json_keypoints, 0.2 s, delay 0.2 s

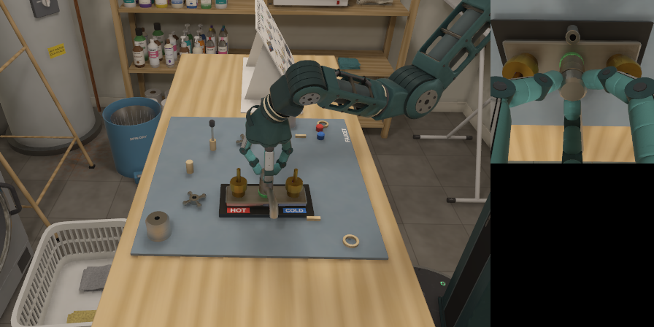R 525 260 96, -1 -1 -100, -97 26 0, 21, tips 0 -19 150, 17 10 151, -15 9 150. Base. Camera 390 1001 680, 19 -78 -60, -97 -25 1
{"arm": {"points": [525.3, 261.2, 216.3, 544.4, 254.8, 96.2, 504.9, 265.3, 96.3], "thumb": [0.0, -19.2, 150.3], "index": [16.9, 9.7, 150.9], "middle": [-15.1, 8.7, 150.2]}, "base": [0.0, 0.0, 0.000]}

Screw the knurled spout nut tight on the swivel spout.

{"arm": {"points": [524.4, 259.6, 218.2, 545.4, 255.9, 98.2, 503.1, 262.8, 98.2], "thumb": [0.0, -20.2, 150.3], "index": [17.9, 9.8, 150.9], "middle": [-16.1, 8.7, 150.2]}}
